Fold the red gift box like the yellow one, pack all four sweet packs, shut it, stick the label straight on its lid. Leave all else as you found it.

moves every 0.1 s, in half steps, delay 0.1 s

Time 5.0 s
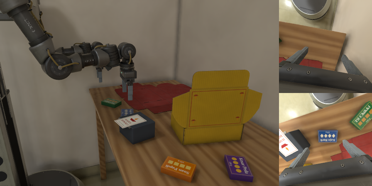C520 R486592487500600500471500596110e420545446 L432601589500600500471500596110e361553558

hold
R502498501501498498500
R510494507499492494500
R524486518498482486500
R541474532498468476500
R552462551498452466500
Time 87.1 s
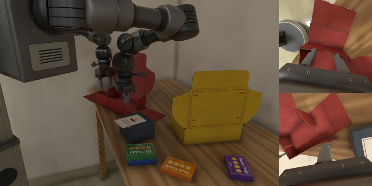C520 R483599477495594534540533415000e542510434 L449604546501600501568499574060e395509554

R492578494495506516500
R499554502
R502522504
hold
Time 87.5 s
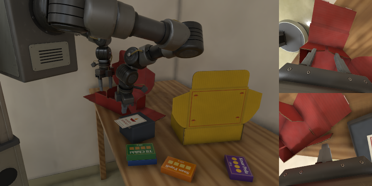C520 R482609476489594532536534413000e542520429 L449604546501600501568499574060e395509554

hold
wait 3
R502504507
hold
hold
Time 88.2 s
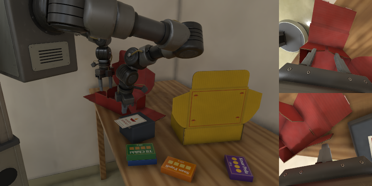C520 R482609477489594533536534413000e543520428 L449604546501600501568499574060e395509554

hold
R535502520e509488487
R563502539e517480477
R569500558e510480490
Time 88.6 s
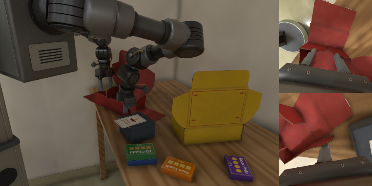C520 R488609480489594533536534413000e544518427 L449604546501600500568499574060e395509554

R546502566e498488513
R519502576e484494538
R499502576e476496549 Le510504497
R478502571e471498556
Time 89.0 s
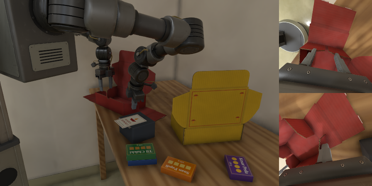C520 R493609491489594532536534413000e543517430 L450604546501600501567499574060e395509554

R465502561
R446502547
R435502531
R435502514
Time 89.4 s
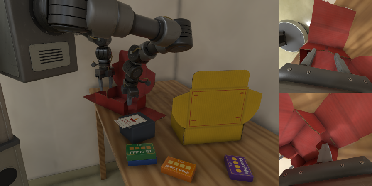C520 R485609502489594532536534413000e536517441 L450604546501600501568499574060e395508554

R450502503
R467502498
R487504498
R525504503
